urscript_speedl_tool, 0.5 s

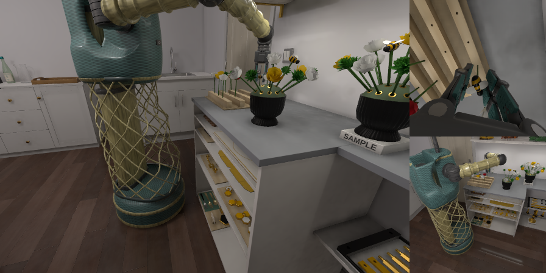R 322 123 1124, -1 100 0, 93 1 -37, 31. Base. Camera 1146, 0 40 92, 100 1 0

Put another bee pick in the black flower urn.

speedl(in_tool([0.000, 0.001, -0.012, 0.00, 0.00, 0.00]), a=5)
rq_move(193)
set_base([0.000, 0.000, 0.000])
